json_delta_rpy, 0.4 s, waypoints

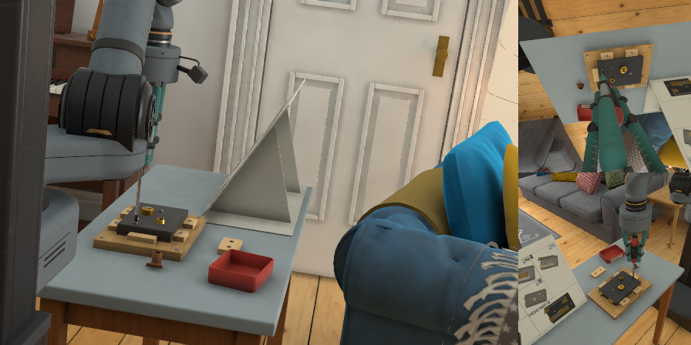R 565 -64 167, -1 0 -100, 81 59 -1, 28. Camera -883 -416 529, 97 9 -24, 13 -98 12

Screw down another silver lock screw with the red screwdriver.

{"arm": {"position": {"x": 0.4, "y": -0.3, "z": -5.0}, "rotation": {"roll": -0.3, "pitch": -0.4, "yaw": -43.6}, "grip": 0.00}}
